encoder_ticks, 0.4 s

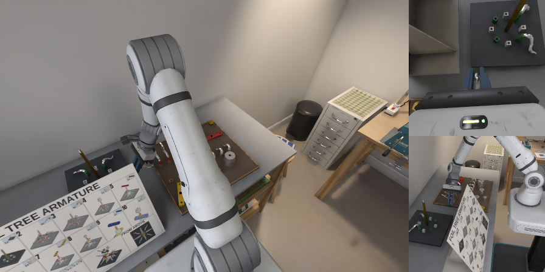R joints 6 40 114 52 43 39, 539 73 95, -1 54 -84, 100 3 1, 13. Torso joints 529. Base. Camera -10 104 781, 57 -39 -72, -57 -82 0
2113,2506,3344,2636,2539,2487,13,529,0,0,2048

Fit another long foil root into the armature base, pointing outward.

2004,2487,3395,2966,2366,2564,11,529,0,0,2048
